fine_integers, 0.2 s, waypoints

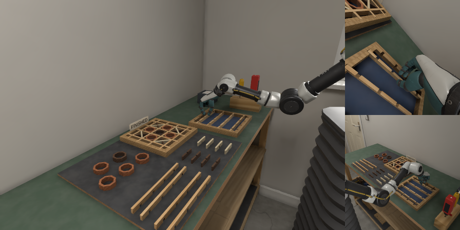R 606 -404 42, 0 -9 -100, 99 -16 2, 14, tips 15 34 125, 20 63 126, 2 64 126, -10 40 66, -21 39 59. Base. Camera 462 716 469, 28 -89 -36, -96 -29 -2
60632,-40393,4154,23432,19866,-862,1402,1500,3441,12511,1986,6261,12629,212,6425,12623,-986,4003,6611,-2116,3931,5919,0,0,0

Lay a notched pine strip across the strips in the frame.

61207,-38497,5848,24106,19204,-808,1372,1500,3241,12411,2286,6061,12529,467,6106,12571,-993,4005,6583,-2128,3978,5880,12,-4,0
